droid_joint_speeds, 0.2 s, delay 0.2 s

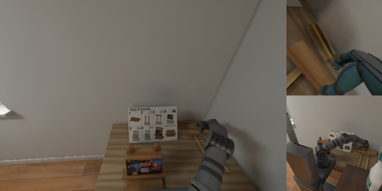R joints 44 64 3 58 32 27 -71, 558 -383 73, -1 -20 -98, 100 -1 -1, 52, tips 13 7 105, 18 72 105, 3 72 105. Torso joints 528. Base. Camera 29 153 782, 84 -5 -53, -5 -100 0

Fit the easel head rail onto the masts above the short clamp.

[0.00, -0.02, 0.00, 0.02, 0.00, -0.01, 0.00, 0.35, 0.000, 0.000, 0.000, 0.000, 0.000, 0.000, 0.000, 0.000, 0.000, 0.000, 0.000, 0.000, 0.00]
